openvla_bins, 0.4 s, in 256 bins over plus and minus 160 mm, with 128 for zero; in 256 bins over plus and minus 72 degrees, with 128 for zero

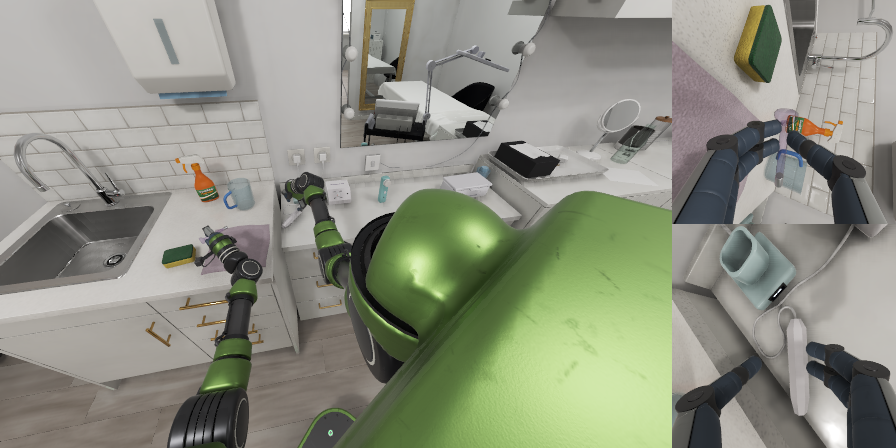R -192 -96 1054, -18 41 90, 85 52 -7, 48, tips 0 -33 145, 12 32 146, -12 32 147. L -434 46 783, -70 -20 69, -25 -84 -49, 4, tips 0 11 145, 12 -10 146, -12 -11 146. Camera 738, 0 -73 -69

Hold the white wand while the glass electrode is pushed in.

129 140 138 117 131 125 98 128 128 128 128 128 128 128 128 128 128 128 128 128 128 128 0 128 128 128 128 128 128 128 128 128
